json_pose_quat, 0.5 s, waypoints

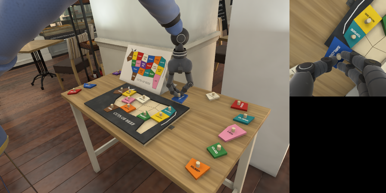R 313 -942 92, -1 1 -100, 27 96 1, 1, tips 0 -12 176, 15 16 179, -15 9 177. Base. Camera -459 -751 529, 87 -2 -49, -8 -99 -10
{"arm": {"position": [0.313, -0.942, 0.092], "rotation": [0.007, -0.137, -0.990, -0.004], "gripper": 0.001, "thumb": [0.000, -0.012, 0.176], "index": [0.015, 0.016, 0.179], "middle": [-0.015, 0.009, 0.177]}, "base": [0.000, 0.000, 0.000]}

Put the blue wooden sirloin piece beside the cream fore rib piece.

{"arm": {"position": [0.337, -0.884, 0.092], "rotation": [0.007, -0.463, -0.886, -0.018], "gripper": 0.000, "thumb": [0.000, -0.008, 0.175], "index": [0.015, 0.011, 0.177]}}
